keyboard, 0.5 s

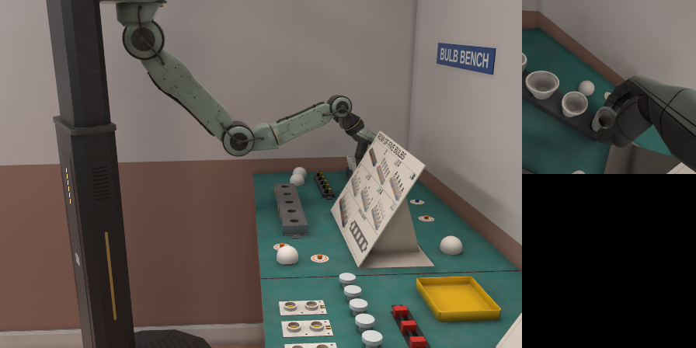R 369 488 1695, 0 100 0, 100 0 4, 49, tips 19 22 149, 30 89 150, 8 90 150, -13 48 73. Base. Camera 593, 0 28 96, 100 2 0

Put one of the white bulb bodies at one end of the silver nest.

> a89 r23 s9 x15 ring 0 1 -4
